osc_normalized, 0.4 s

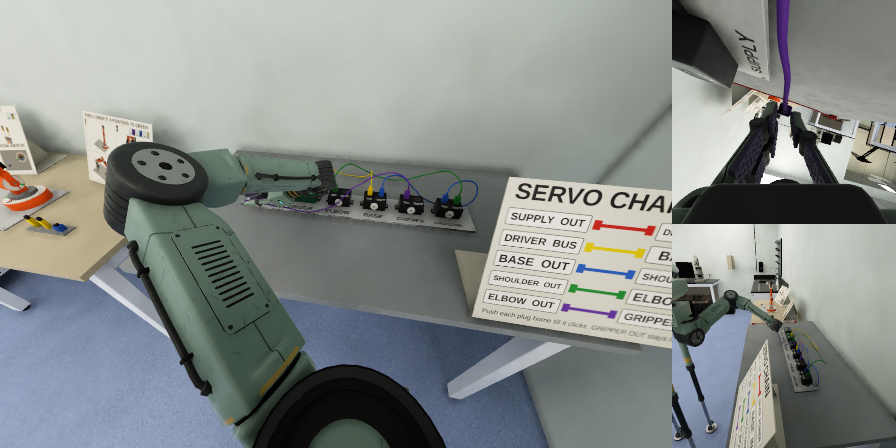R 750 328 69, 7 90 -44, -95 -7 -30, 16. Base. Camera 237 10 501, 71 9 -70, 12 -99 0

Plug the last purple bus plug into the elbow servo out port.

[0.007, -0.046, 0.144, -0.141, -0.268, 0.125, 0.88, 0.000, 0.000, 0.000]
